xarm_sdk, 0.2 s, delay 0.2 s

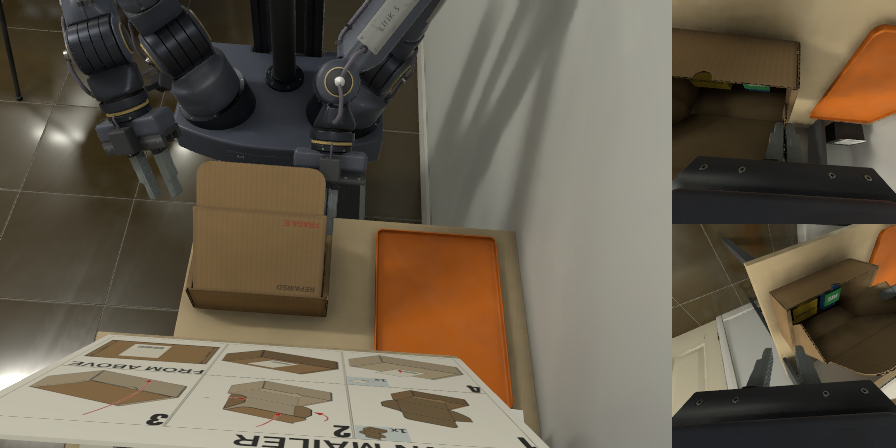R 431 -140 157, 50 32 -80, 9 90 42, 30. L 461 116 127, 74 0 -67, 0 100 0, 2. Base. Camera 896 111 890, -50 3 -87, -5 100 6
right.set_servo_cartesian([431.5, -140.2, 157.4, 152.3, 24.8, 161.8])
right.set_gripper_position(232)
left.set_servo_cartesian([461.1, 116.1, 127.0, -179.6, 47.7, -179.6])
left.set_gripper_position(15)
base.move(0.0, 0.0, 0.0)

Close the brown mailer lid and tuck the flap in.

right.set_servo_cartesian([433.6, -136.0, 168.3, 141.4, 9.3, 159.0])
left.set_servo_cartesian([461.3, 116.0, 127.5, -179.4, 48.0, -179.4])
left.set_gripper_position(0)
